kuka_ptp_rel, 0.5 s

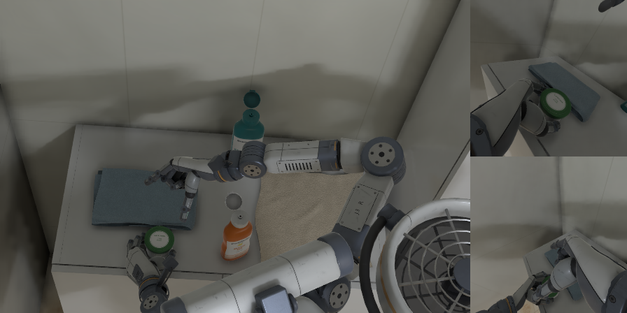R joints -35 114 26 120 110 -16 50, 448 -138 221, 0 71 -71, 100 -1 -2, 72, tips 15 -12 123, 15 105 124, 6 44 75, -10 40 66, -22 39 60. L joints 35 20 -77 101 -15 -51 132, 446 -114 22, 25 -78 -58, -95 -30 0, 55, tips 15 -13 125, 24 -83 126, 6 -83 125, -10 -40 60, -21 -41 54. Torso joints 548. Camera -162 386 1625, 35 -42 -83, -69 -72 8

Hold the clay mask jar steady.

R: PTP_REL {A1 -0.77, A2 5.13, A3 -3.68, A4 0.74, A5 -3.55, A6 6.58, A7 5.23}
R: GRIP(65.6)
R: SET_thumb({thumb_x 0.0, thumb_y 3.4, thumb_z 0.9})
R: SET_index({index_x 0.4, index_y -3.1, index_z 1.1})
R: SET_middle({middle_x 0.0, middle_y -1.0, middle_z 0.1})
R: SET_ring({ring_x 0.1, ring_y 0.9, ring_z -0.1})
L: PTP_REL {A1 3.67, A2 3.70, A3 0.82, A4 6.05, A5 7.51, A6 -0.94, A7 -4.47}
L: GRIP(40.0)
L: SET_thumb({thumb_x 1.0, thumb_y -1.4, thumb_z -0.4})
L: SET_middle({middle_x -0.7, middle_y -1.2, middle_z 0.2})
L: SET_ring({ring_x 0.1, ring_y -0.5, ring_z -1.4})
L: SET_little({little_x -0.8, little_y -0.4, little_z -2.3})
